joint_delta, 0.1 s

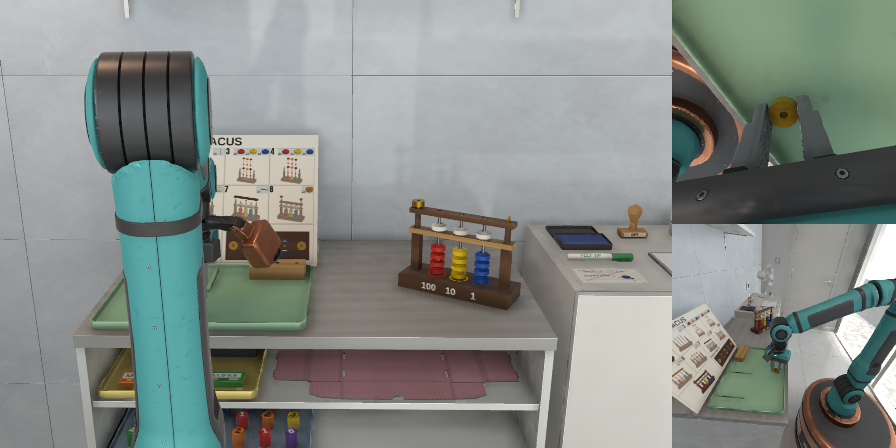R joints -24 -10 126 0 64 114, 478 186 47, 0 1 -100, 100 -1 0, 24. Camera -658 -412 599, 91 27 -31, 28 -96 0

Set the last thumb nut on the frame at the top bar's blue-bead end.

R564492472495537362476
